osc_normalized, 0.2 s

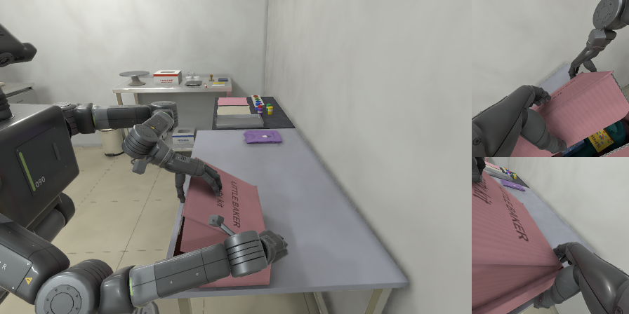R 655 -153 92, -8 27 -96, 73 67 13, 88, tips 15 -5 125, 21 99 125, 4 98 126, -13 99 122, -28 97 106. L 495 -23 207, 23 0 -97, -97 0 -23, 89, tips 15 6 124, 21 -98 125, 4 -98 125, -12 -99 121, -28 -99 105. Base. Camera 575 -615 635, 4 89 -46, 100 -4 0

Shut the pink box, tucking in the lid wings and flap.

[0.000, 0.000, 0.000, 0.000, 0.000, 0.000, -0.82, 0.000, 0.000, 0.000, -0.001, -0.009, -0.002, 0.000, 0.000, 0.000, 0.000, 0.000, 0.000, 0.000, 0.000, 0.000, -0.030, 0.009, -0.071, 0.013, -0.040, -0.014, -0.52, 0.000, 0.000, 0.000, 0.000, 0.000, 0.000, 0.000, 0.000, 0.000, 0.000, 0.000, 0.000, 0.000, 0.000, 0.000, 0.000, 0.000, 0.000]
